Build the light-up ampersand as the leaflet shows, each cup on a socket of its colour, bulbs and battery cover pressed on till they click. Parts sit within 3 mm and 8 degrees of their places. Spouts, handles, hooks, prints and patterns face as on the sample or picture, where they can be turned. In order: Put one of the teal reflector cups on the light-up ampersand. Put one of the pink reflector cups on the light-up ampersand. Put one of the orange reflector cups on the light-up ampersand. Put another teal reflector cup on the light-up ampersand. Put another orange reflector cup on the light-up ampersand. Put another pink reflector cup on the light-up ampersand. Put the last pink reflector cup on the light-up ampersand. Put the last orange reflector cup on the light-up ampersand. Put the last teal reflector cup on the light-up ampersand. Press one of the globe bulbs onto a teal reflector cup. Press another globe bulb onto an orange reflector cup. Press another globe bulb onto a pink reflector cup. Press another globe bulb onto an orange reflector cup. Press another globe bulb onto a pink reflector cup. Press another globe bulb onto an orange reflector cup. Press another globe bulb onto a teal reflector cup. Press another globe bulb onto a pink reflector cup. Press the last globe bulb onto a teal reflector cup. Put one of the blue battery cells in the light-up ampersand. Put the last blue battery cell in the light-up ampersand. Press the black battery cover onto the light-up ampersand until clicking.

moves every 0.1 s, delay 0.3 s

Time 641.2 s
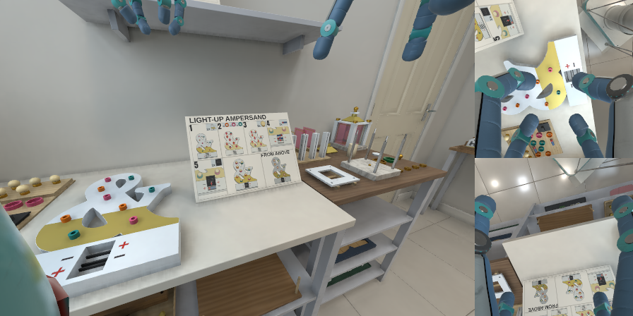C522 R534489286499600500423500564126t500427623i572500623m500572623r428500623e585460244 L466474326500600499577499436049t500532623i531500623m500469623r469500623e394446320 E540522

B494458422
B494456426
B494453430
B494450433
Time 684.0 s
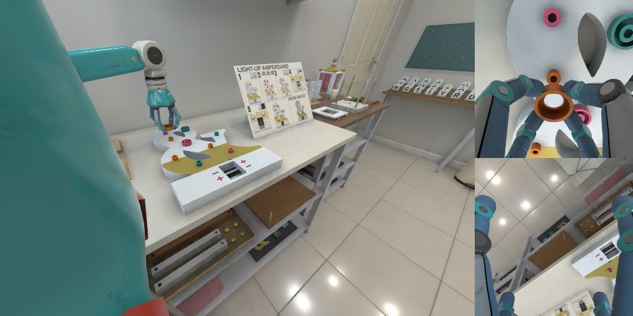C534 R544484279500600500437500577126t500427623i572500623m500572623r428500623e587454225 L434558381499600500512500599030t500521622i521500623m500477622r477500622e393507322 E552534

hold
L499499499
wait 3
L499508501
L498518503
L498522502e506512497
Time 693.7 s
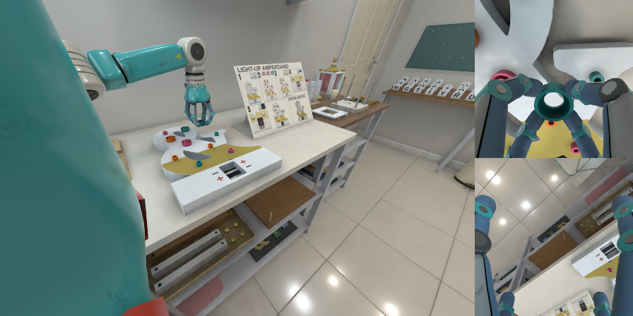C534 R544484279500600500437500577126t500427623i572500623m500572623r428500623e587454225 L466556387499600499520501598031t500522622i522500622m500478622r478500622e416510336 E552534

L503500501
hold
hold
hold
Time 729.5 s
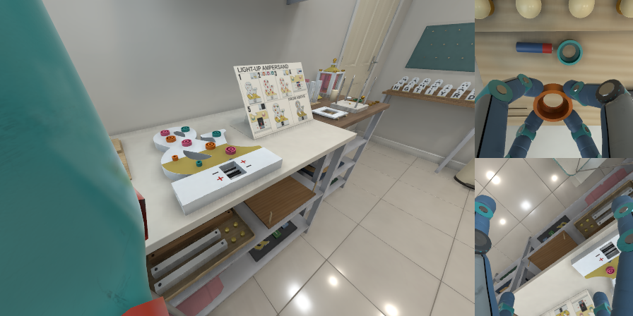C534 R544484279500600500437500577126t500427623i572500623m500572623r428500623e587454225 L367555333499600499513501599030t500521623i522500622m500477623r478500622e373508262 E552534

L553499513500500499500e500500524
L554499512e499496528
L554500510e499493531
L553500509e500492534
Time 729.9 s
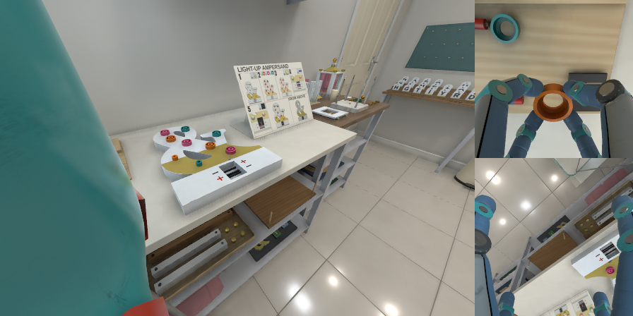C534 R544484279500600500437500577126t500427623i572500623m500572623r428500623e587454225 L389555340499600500512500599030t500521623i522500622m500477623r478500622e375513269 E552534

L553499508e503491538
L554499507e505489542
L553499506e511492543
L553499505e515494544
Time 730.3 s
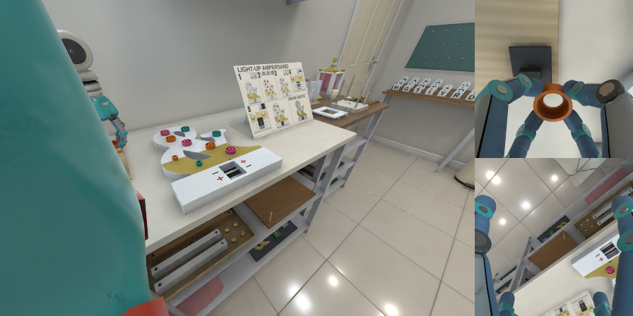C534 R544484279500600500437500577126t500427623i572500623m500572623r428500623e587454225 L413555345499600499513501599030t500521623i522500622m500477623r478500622e374510283 E552534

L549500504e518495541
L543502503e521502534
L533504502
L522505501
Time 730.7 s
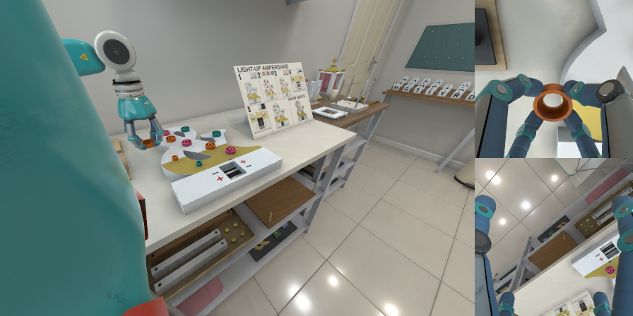C534 R544484279500600500437500577126t500427623i572500623m500572623r428500623e587454225 L436555348499600499513501599030t500521623i522500622m500477623r478500622e379507302 E552534

L511503500
Lm501513494
hold
hold
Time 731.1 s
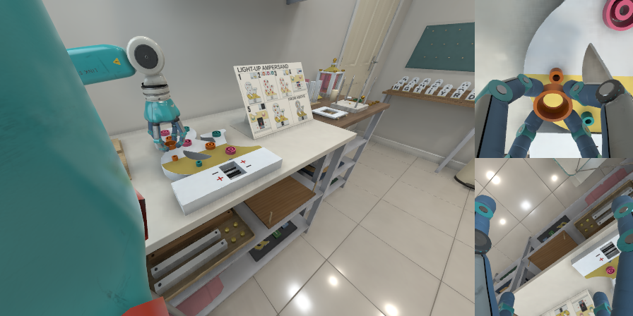C534 R544484279500600500437500577126t500427623i572500623m500572623r428500623e587454225 L449558349499600499513501599030t500521623i522500622m500477623r478500622e386508313 E552534

hold
L499508502
L497518504
L497522504
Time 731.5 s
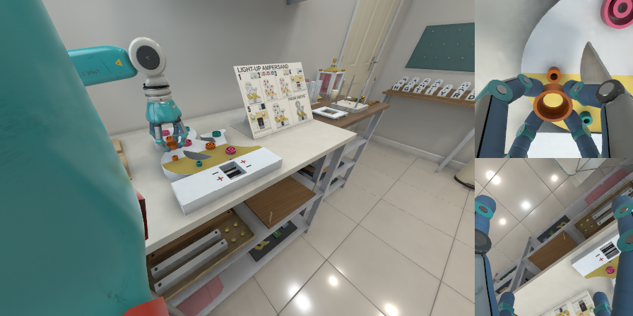C534 R544484279499600500437500577126t500427623i572500623m500572623r428500623e587454225 L449558349499600499513501599030t500521623i522500622m500477622r478500622e387509314 E552534

L498522502
L500517501
L500512500
L500506500
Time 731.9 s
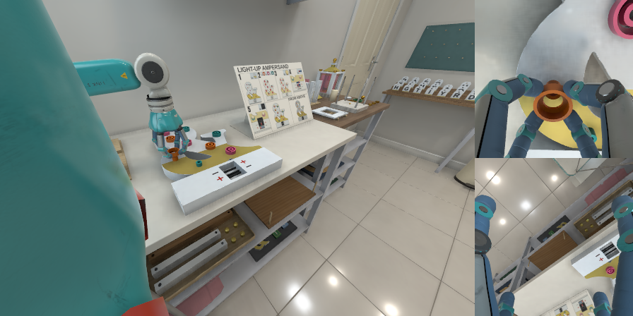C534 R544484279500600500437500577126t500427623i572500623m500572623r428500623e587454225 L448566350499600499513501599030t500521623i522500622m500477622r478500622e388511312 E552534

hold
hold
hold
L499500499t500496499i494500498m501507498r505500499
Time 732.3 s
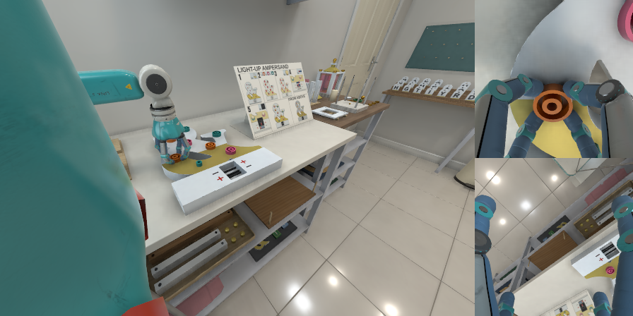C534 R544484279500600500437500577126t500427623i572500623m500572623r428500623e587454225 L448570350499600500513500599030t500521623i522500622m500477622r478500622e388513312 E552534

L499499499t500501500i499500500m500501500r501500500
Lt500502500i502500500m500498500r499500500
L499498499t500503500i503500500m500497500r497500500
L499491499t500503500i504500500m500496500r496500500
L496484499t500507500i507500500m500493500r492500500
L483482498t500507500m500495500r494500500
L468484498r495500500
L455490496500501500500m500498500
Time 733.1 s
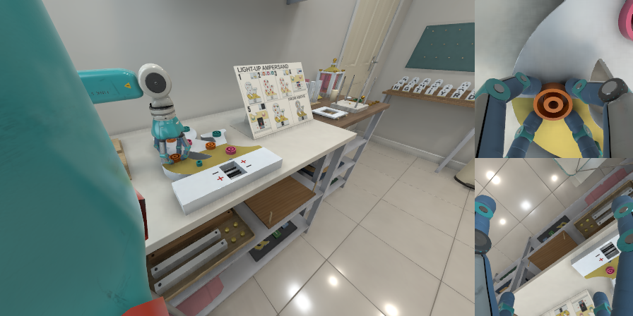C534 R544484279499600500437500577126t500427623i572500623m500572623r428500623e587454225 L448569350499600499513501599037t500524623i525500623m500474622r476500622e388512312 E552534

L447495495500502500500
L444498495
L444498495500501500500
L444499494500502500500
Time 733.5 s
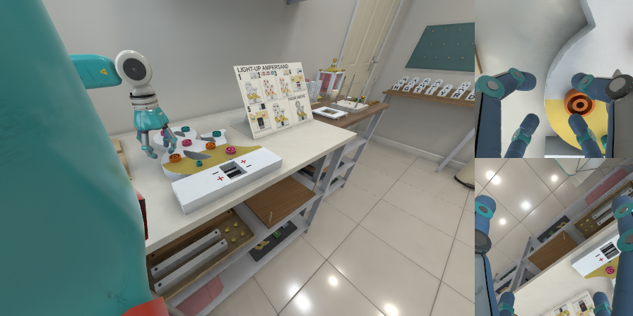C534 R544484279499600500437500577126t500427623i572500623m500572623r428500623e587454225 L436563349499600500513501599048t500531623i531500623m500469622r469500623e380506305 E552534

L444499494e487491465
L444499494500501500500e494505464
L444499494500502500500e501517465
L444499493e505520469
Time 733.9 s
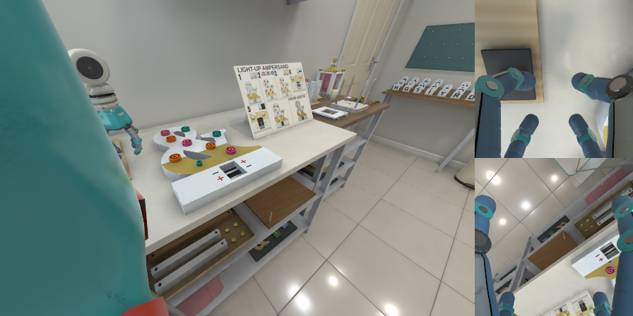C534 R544484279499600500437500577126t500427623i572500623m500572623r428500623e587454225 L411562347500600500515500599049t500531623i531500623m500469622r469500623e370498289 E552534

L445500493500501501500e503511476
L448501493500501501500e503508483
L453502493500502501500e502505488
L465504494
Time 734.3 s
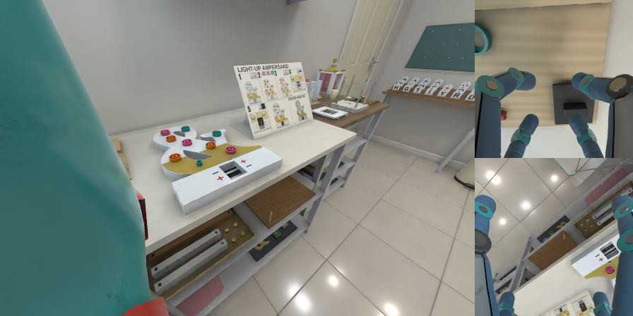C534 R544484279499600500437500577126t500427623i572500623m500572623r428500623e587454225 L387562343500600500517500599049t500531623i531500623m500469623r469500623e369502274 E552534

L476505496
L488503498
L496501499
hold
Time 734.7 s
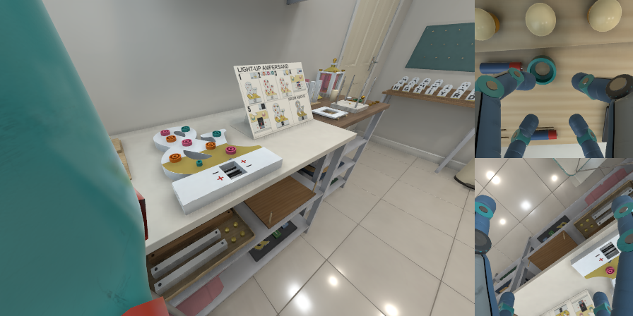C534 R544484279500600500437500577126t500427623i572500623m500572623r428500623e587454225 L368563340500600499519501598049t500531623i531500623m500469622r469500623e370504269 E552534

hold
L501508501t500497500i497500500m500503500r502500500
L501517501t500497499i496500499r504500499
L501521501t500498500i498500500m500502500r502500500
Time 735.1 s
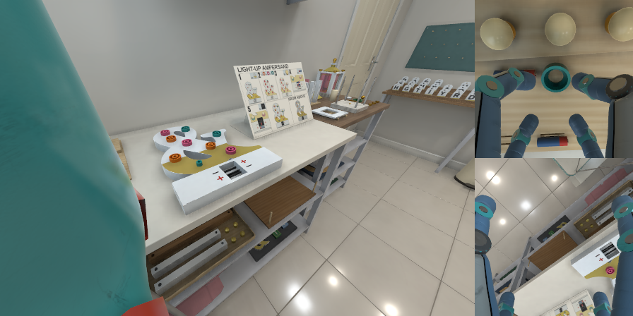C534 R544484279500600500437500577126t500427623i572500623m500572623r428500623e587454225 L364564339499600500519501598049t500531623i531500623m500469622r469500623e370504268 E552534

L500520500t500498500i497500500m500503500r503500500
L500515499t500494499i492500498m500508498r507500498
L500510499t500499500i499500500m500501500r501500500
L500505500t500502501i502500501m500498501r498500501
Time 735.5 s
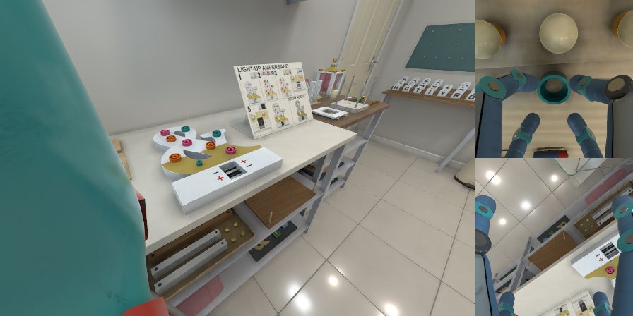C534 R544484279500600500437500577126t500427623i572500623m500572623r428500623e587454225 L365572339499600499519501598044t500529623i529500622m500471622r471500622e371506269 E552534

hold
hold
hold
L499500501t500494500i495500500m500505500r504500500
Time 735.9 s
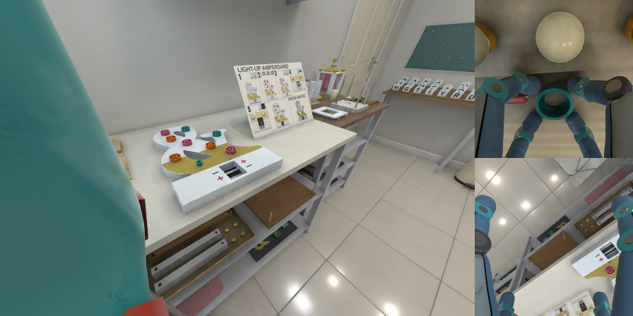C534 R544484279500600500437500577126t500427623i572500623m500572623r428500623e587454225 L365576339499600499519501598041t500528623i527500623m500473623r473500622e372508270 E552534

Lm500505500
L499501501t500494500i495500500r505500500
Li496500500m500504500r505500500
L499500500t500496498i495500498m500505498r505500498
L499498499t500492496i490500496m500510496r509500496
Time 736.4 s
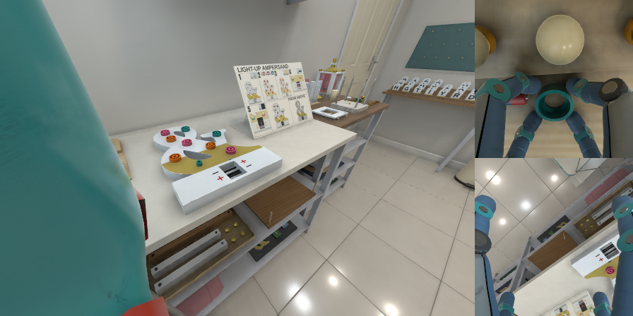C534 R544484279499600500437500577126t500427623i572500623m500572623r428500623e587454225 L364576340499600499519501598036t500524624i525500623m500475623r474500623e372509270 E552534

L500491499t500489495i486500494m500514494r513500494
L502482500t500491496e498496498
L505472501i488500495
L510466502
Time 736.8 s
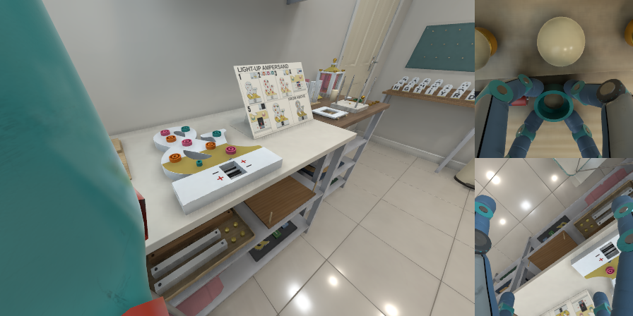C534 R544484279500600500437500577126t500427623i572500623m500572623r428500623e587454225 L364576340499600499519501598031t500522623i522500622m500477622r477500622e372508270 E552534

L522464504
L534467506
L544476508
L550486509e504508517
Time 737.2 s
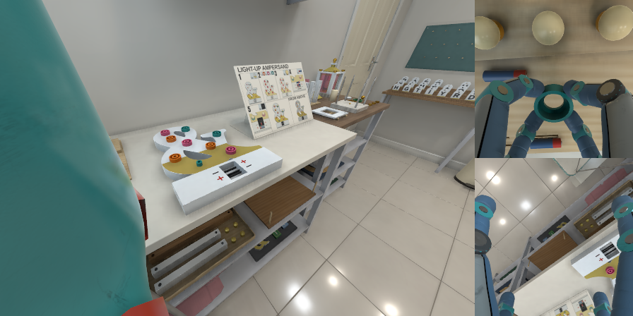C534 R544484279500600500437500577126t500427623i572500623m500572623r428500623e587454225 L368564341499600500519500598031t500521622i521500622m500477622r477500622e370505269 E552534

L552494508e507513520
L552498506e509513522
L553499505e510513523
L553499504e510511525
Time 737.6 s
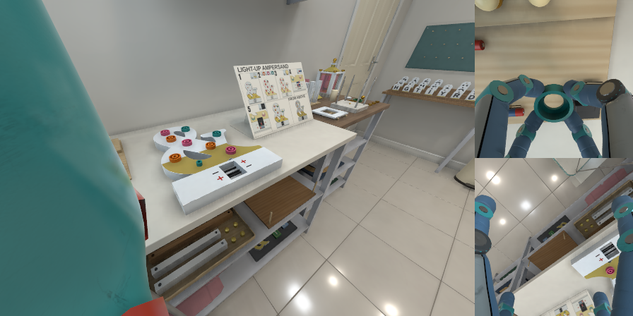C534 R544484279500600500437500577126t500427623i572500623m500572623r428500623e587454225 L387555345499600500519500598031t500521622i521500622m500477622r477500622e370504274 E552534

L553499502e507501529
L553499501e505492534
L553499499e507492536
L553499497500500499500e514499536
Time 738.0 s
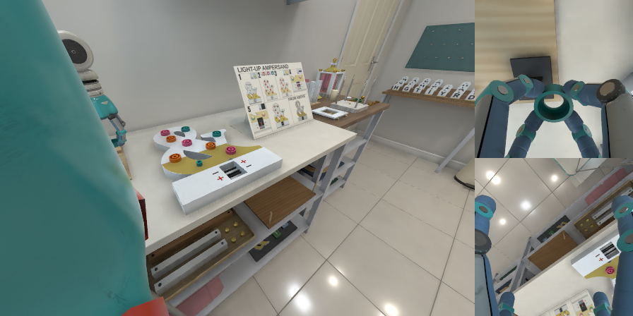C534 R544484279500600500437500577126t500427623i572500623m500572623r428500623e587454225 L410555347499600499519501598031t500521622i521500622m500477622r477500622e374509285 E552534

L553499496e516497538
L552499495e521500538
L552499494e525500539
L551499493e528500538
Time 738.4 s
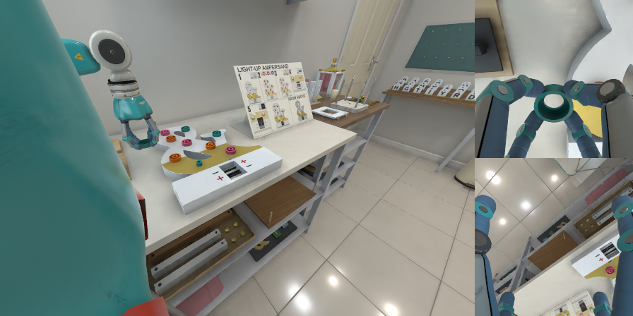C534 R544484279500600500437500577126t500427623i572500623m500572623r428500623e587454225 L434555347499600499520501598031t500521622i521500622m500477622r477500622e378507300 E552534

L547500493e531505532
L542502492e530506527
L532504493e523501521
L521505495e516502513
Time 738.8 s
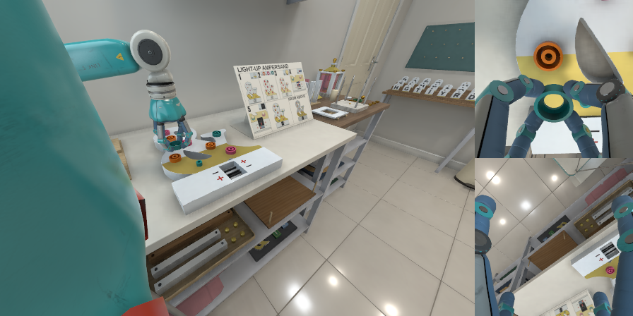C534 R544484279500600500437500577126t500427623i572500623m500572623r428500623e587454225 L456556345499600499520501598031t500521622i521500622m500477622r477500622e388506317 E552534

L510503498
L503500499
hold
hold
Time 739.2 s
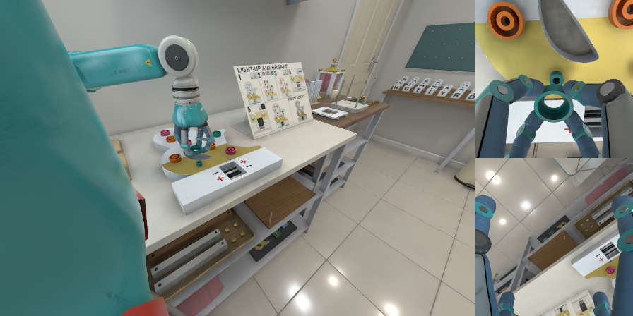C534 R544484279500600500437500577126t500427623i572500623m500572623r428500623e587454225 L469558342499600499520501598031t500521622i521500622m500477622r477500622e398508326 E552534

L498509502498500498500
L497519504496500496500
L497523503495500496500
L499521501496500496500
L500517500
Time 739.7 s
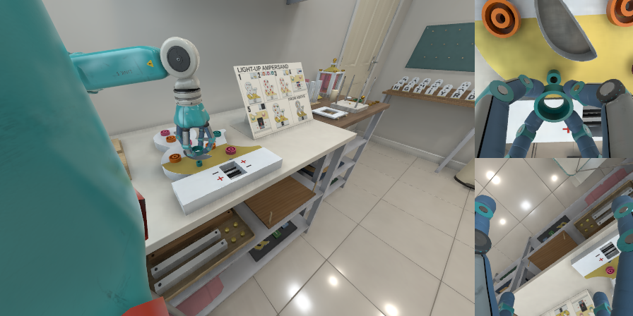C534 R544484279499600500437500577126t500427623i572500623m500572623r428500623e587454225 L469559343500600498520502598031t500521622i521500622m500477622r477500622e399509326 E552534

L500512500499500499500
L499506500
hold
hold
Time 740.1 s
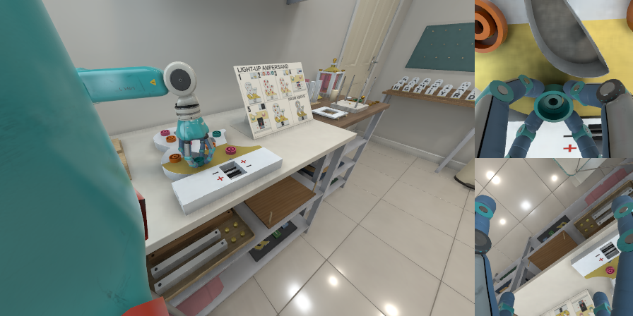C534 R544484279499600500437500577126t500427623i572500623m500572623r428500623e587454225 L469569344506600493520506598031t500521622i521500622m500477622r477500622e398512323 E552534

L499501499t500494498i491500497m500510496r509500497
Lt500498499i497500499m500504499r503500499
Lt500501500i501500500m500499500r499500500
L499499499t500502500i502500500m500498500r498500500
L499493499t500504500i504500500m500497500r497500500
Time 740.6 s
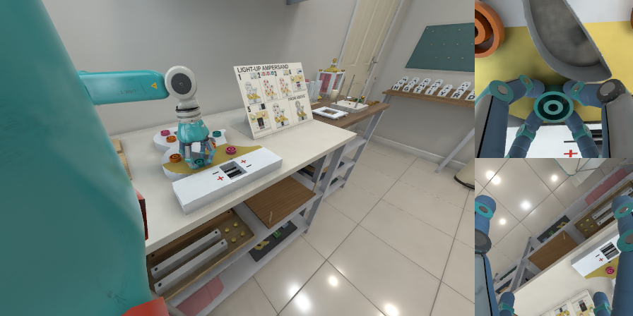C534 R544484279499600500437500577126t500427623i572500623m500572623r428500623e587454225 L468570344506600493520506598031t500521622i521500622m500477622r477500622e398513323 E552534

L498485499t500505500i505500500m500496500r496500500
L489476501500500501500t500507500i507500500m500494500r494500500
L477473503t500506501i507500501
L463479506
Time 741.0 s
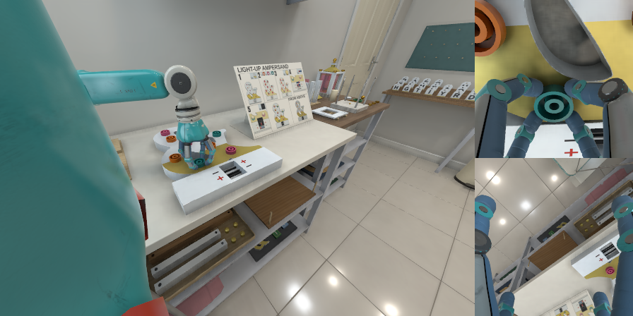C534 R544484279499600500437500577126t500427623i572500623m500572623r428500623e587454225 L468569344506600492520506598035t500523622i523500622m500475623r475500622e398512323 E552534

L453487508501500500500t500502501r498500501
L448493509501500501500e468481473
L447497510t500501500
L447499510501500501500
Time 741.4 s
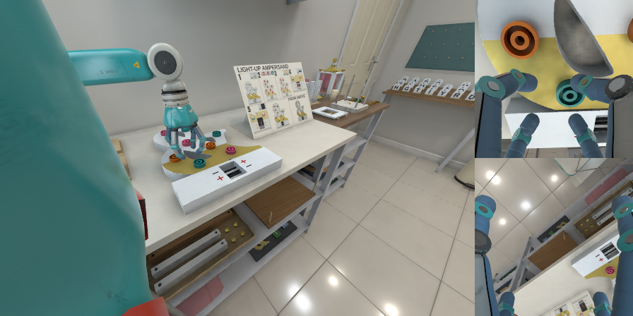C534 R544484279499600500437500577126t500427623i572500623m500572623r428500623e587454225 L459560345505600492520507598047t500530623i530500623m500469623r469500622e390504321 E552534

L447499510
L447499510501500501500
L447499510502500502500
L447500510
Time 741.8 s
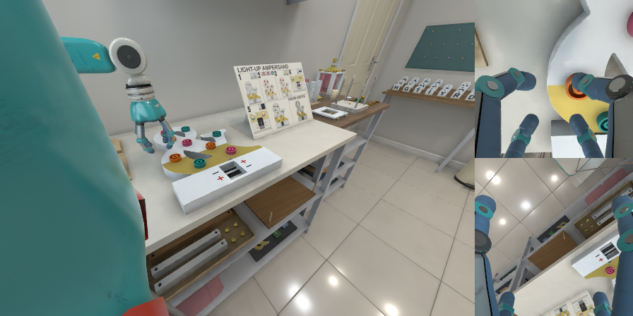C534 R544484279499600500437500577126t500427623i572500623m500572623r428500623e587454225 L436558349504600494519505598049t500531623i531500623m500469623r468500623e377497309 E552534

L447500510
L447499511501500501500
L447498511502500502500e496507483
L446499511e498510486
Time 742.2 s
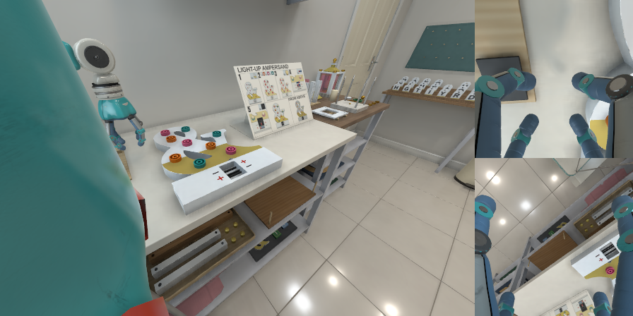C534 R544484279499600500437500577126t500427623i572500623m500572623r428500623e587454225 L413558353502600496519503598049t500532623i531500623m500469623r468500623e371492298 E552534

L447500510501500501500
L451501510
L457502509501501501500
L466504506
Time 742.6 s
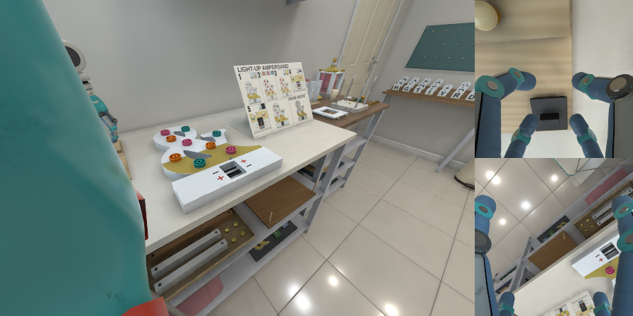C534 R544484279499600500437500577126t500427623i572500623m500572623r428500623e587454225 L389558358501600498519502598049t500532623i531500623m500469623r468500623e369493291 E552534

L477505504501500501500
L489503502
hold
L500499500
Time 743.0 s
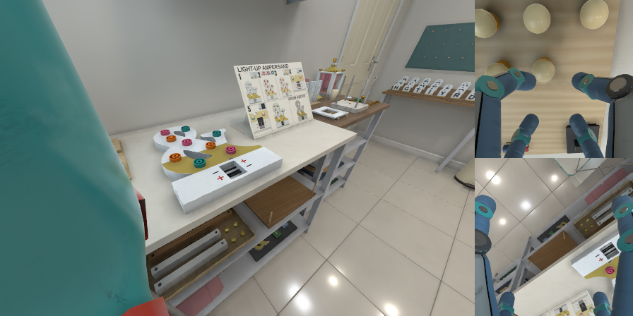C534 R544484279499600500437500577126t500427623i572500623m500572623r428500623e587454225 L371559361500600499520501598049t500532623i531500623m500469623r468500623e368492291 E552534

hold
L500501500t500496500i497500500m500503500r505500500
L499508501t500495500i496500500m500504500
L498515502t500495500r506500500
L499518502t500499500i499500500m500501500r502500499
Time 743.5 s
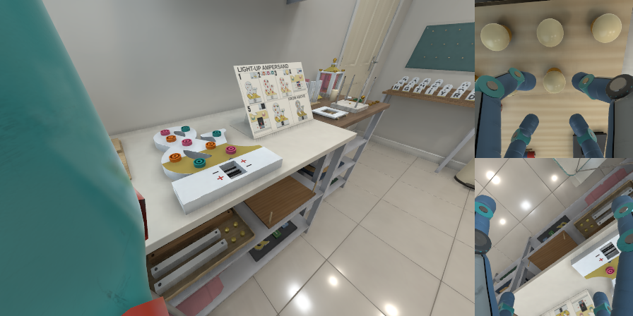C534 R544484279500600500437500577126t500427623i572500623m500572623r428500623e587454225 L368560361500600499519501598049t500532623i531500623m500469623r468500623e369492291 E552534

L499518500t500496499i494500499m500506499r507500498
L499514500t500499500i498500500m500502500r501500500
L500510500t500497499i496500499m500504499r504500499
Lt500501501i501500501m500499501r499500501
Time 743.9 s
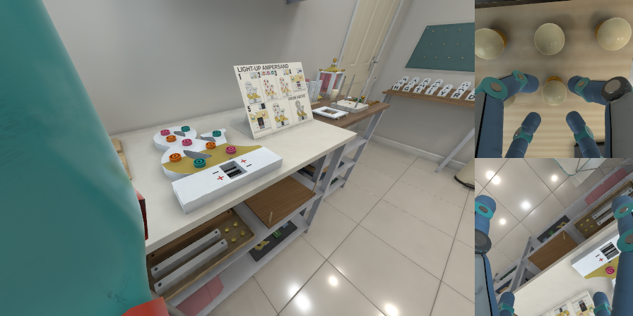C534 R544484279500600500437500577126t500427623i572500623m500572623r428500623e587454225 L367566362500600499519501598041t500527623i528500623m500472623r473500623e370495293 E552534

Li501500501m500499501r498500501
Li501500501m500499501r498500501
hold
Lt500495500i496500500m500504500r505500500
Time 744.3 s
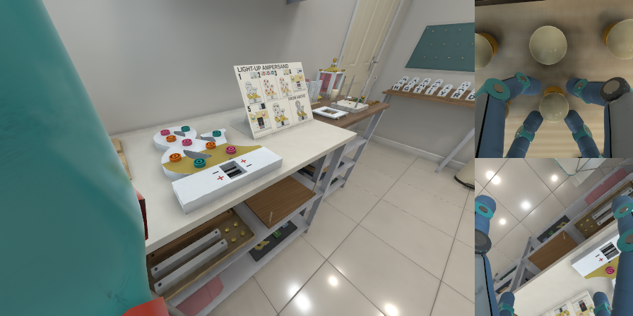C534 R544484279500600500437500577126t500427623i572500623m500572623r428500623e587454225 L367571362500600499519501598036t500525623i525500622m500475622r476500622e371497293 E552534

Lt500488500i488500500m500512500r511500500
Lt500492497i489500496m500511496r511500496
Lt500497500i497500500m500503500r503500500
Lt500497499i497500499m500503499r503500499
Lt500487494i483500492m500517492r517500492
